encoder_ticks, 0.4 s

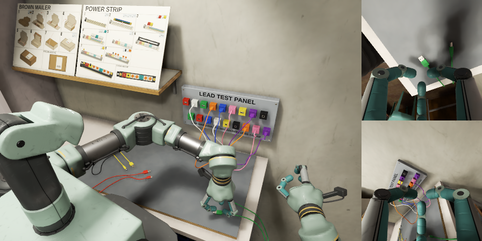R joints 68 76 -86 116 -30 -19 -60, 585 -312 204, 90 43 -12, -11 -5 -99, 20, tips 0 -18 133, 16 9 133, -15 9 133. L joints 87 -5 -96 83 -124 101 73, 442 -125 59, 1 0 -100, 97 26 1, 25, tips 0 20 133, 18 -10 133, -18 -10 133. Torso joints 326. Base. Camera -52 -350 799, 66 50 -56, 57 -82 -6
2816,2916,1069,3368,1705,1827,1361,20,0,-18,133,16,9,133,-15,9,133,3039,1988,953,2994,639,3193,2876,25,0,20,133,18,-10,133,-18,-10,133,326,0,0,2048

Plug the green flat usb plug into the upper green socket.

2818,2916,1067,3368,1706,1827,1360,20,0,-17,132,16,10,133,-15,9,133,3032,1999,939,2996,651,3168,2788,25,0,20,133,18,-10,133,-18,-11,133,326,0,0,2048
